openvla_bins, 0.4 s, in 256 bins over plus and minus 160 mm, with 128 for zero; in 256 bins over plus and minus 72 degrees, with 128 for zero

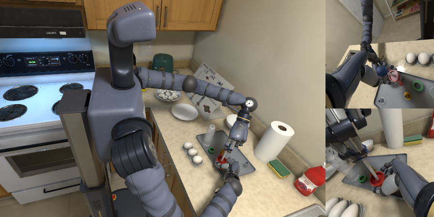R 319 283 929, -33 -6 94, 93 -15 32, 31, tips 17 15 125, 16 77 125, 6 45 63, -10 43 56, -22 42 51. L 326 184 859, -9 80 59, 46 -49 74, 38, tips 17 -20 124, 24 -73 125, 6 -74 125, -10 -43 56, -22 -42 51. Base. Camera 1719, 9 -79 -61

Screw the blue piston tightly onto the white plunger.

128 128 128 128 128 128 42 128 128 128 128 128 128 128 128 128 128 128 128 128 128 128 128 130 129 135 76 89 134 127 132 128 128 125 128 129 125 128 128 130 132 129 131 132 128 128 128
